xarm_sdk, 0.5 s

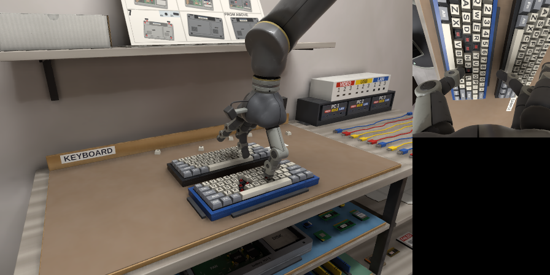R 494 -178 75, 9 -4 -99, 92 -37 10, 69, tips 0 -49 175, 30 124 157, 0 44 175, -30 122 160. Base. Camera 203 349 352, 61 -71 -35, -76 -65 -2
arm.set_servo_cartesian([493.7, -178.3, 75.2, 174.2, 0.2, 67.9])
arm.set_gripper_position(387)
arm.move_thumb(0.0, -48.5, 175.1)
arm.move_index(30.3, 124.4, 157.2)
arm.move_middle(0.0, 44.1, 175.0)
arm.move_ring(-30.3, 121.8, 159.6)
base.move(0.0, 0.0, 0.0)

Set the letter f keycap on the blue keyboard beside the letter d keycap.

arm.set_servo_cartesian([499.7, -215.5, 85.6, 171.1, 0.9, 73.6])
arm.set_gripper_position(174)
arm.move_thumb(0.0, -32.9, 157.4)
arm.move_index(30.3, 124.6, 157.6)
arm.move_middle(0.0, 19.9, 159.8)
arm.move_ring(-30.3, 125.4, 156.1)
base.move(-0.1, 0.0, 0.0)
